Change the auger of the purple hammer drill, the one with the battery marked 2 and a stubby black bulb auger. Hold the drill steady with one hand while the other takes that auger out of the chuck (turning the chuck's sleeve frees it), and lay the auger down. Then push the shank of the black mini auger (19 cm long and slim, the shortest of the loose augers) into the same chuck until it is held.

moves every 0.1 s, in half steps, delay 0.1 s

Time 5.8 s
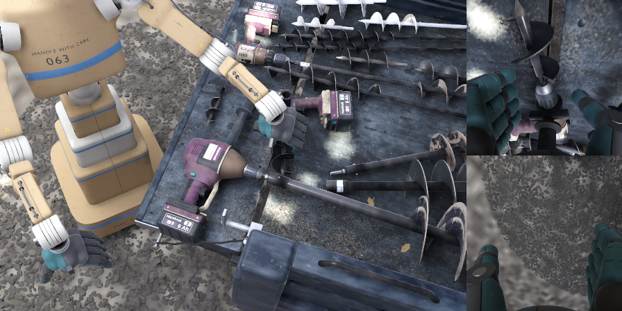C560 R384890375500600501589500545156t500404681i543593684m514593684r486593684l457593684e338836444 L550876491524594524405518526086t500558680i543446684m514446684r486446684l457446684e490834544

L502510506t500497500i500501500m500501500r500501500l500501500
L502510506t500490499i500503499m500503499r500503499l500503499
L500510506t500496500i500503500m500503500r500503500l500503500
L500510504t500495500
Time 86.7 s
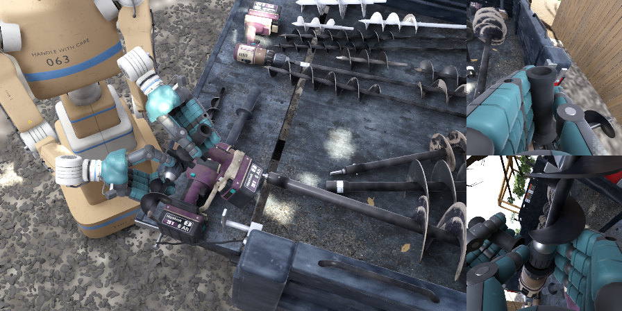C560 R458820420599513506490592461041t500463679i543531684m514531684r486531684l457531684e347856470 L480794430563543435445466424021t500523694i543476697m514476697r486476697l457476697e433843501

R496496502 Lt501409444i499559476m499559476r501559476l501558477
Rt500516496i500492498m500491497r500492498l500492498 Lt501408442i499559476m499559476r501559476l501558477
Rt500507499i500496499m500496499r500496499l500496499 Lt501408444i499559476m499559476r501559476l501558477
Rt500499500i500501500m500501500r500501500l500501500 Lt501408442i499559476m499559476r501559476l501558477
Lt501409444i499559476m499559476r501559476l501558477
Rt500499500i500502500m500502500r500502500l500502500 Lt501408442i499559476m499559476r501559476l501558477
Rt500498500i500502500m500502500r500502500l500502500 Lt501408444i499559476m499559476r501559476l501558477
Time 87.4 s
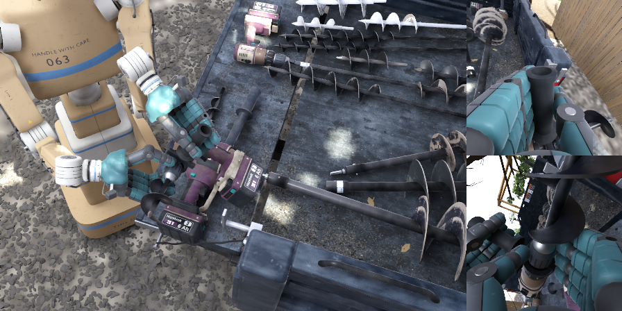C560 R458820420599513506490592461046t500461680i543533684m514533684r486533684l457533684e348855470 L480794430564543436445467423021t500523694i543476697m514476697r486476697l457476697e433842501

Rt500497500i500504500m500504500r500504500l500504500 Lt501408442i499559476m499559476r501559476l501558477
Rt500489501i500511500m500512500r500511500l500511500 Lt501409444i499559476m499559476r501559476l501558477
Rt500486501i500512500m500513500r500512500l500512500 Lt501408442i499559476m499559476r501559476l501558477
Rt500491501m500509500 Lt501408444i499559476m499559476r501558476l501558477
Rt500497500 Lt501408442i499559476m499559476r501558476l501558477
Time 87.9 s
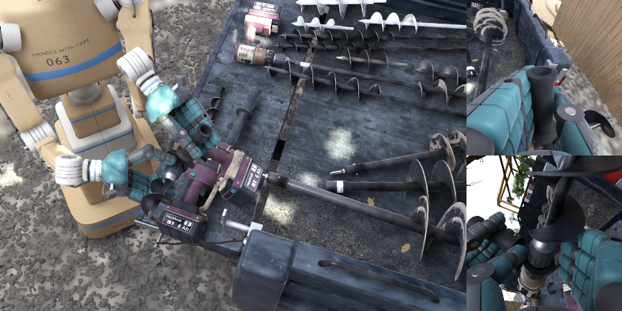C560 R458820420599513506490591461062t500454680i543542684m514542684r486542684l457542684e348855470 L480794430564542436445466423021t500523694i543476697m514476697r486476697l457476697e433842501

Lt501409444i499559476m499559476r501559476l501558477
Lt501408442i499559476m499559476r501559476l501558477
Lt501408444i499559476m499559476r501558476l501558477
Lt501408442i499558476m499559476r501558476l501558477
R490496503498500494500 Lt501409444i499559476m499559476r501559476l501558477
R484498505495496484500 Lt501408442i499559476m499559476r501558476l501558477
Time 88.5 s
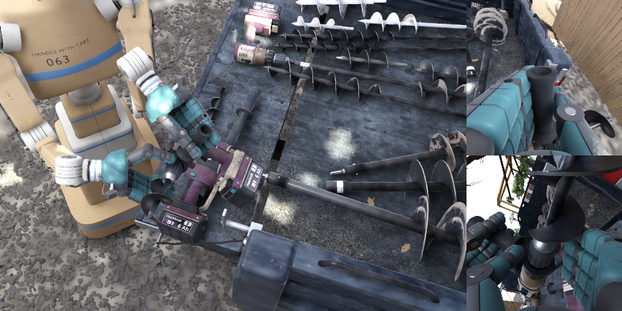C560 R458820420599513506491591460069t500451680i543546684m514546684r486546684l457546684e348855470 L480794430564542436445466423021t500523694i543476697m514476697r486476697l457477697e433842501

R474502505493496480500 Lt501408444i499558476m499559476r501558477l501558477
R464502502495496482500 Lt501408442i499558476m499558476r501558477l501558477
R452500499497496486500 Lt501408444i499558477m499559476r501558477l501558477
R442500497497496488500 Lt501408442i499558477m499559476r501558477l501558477
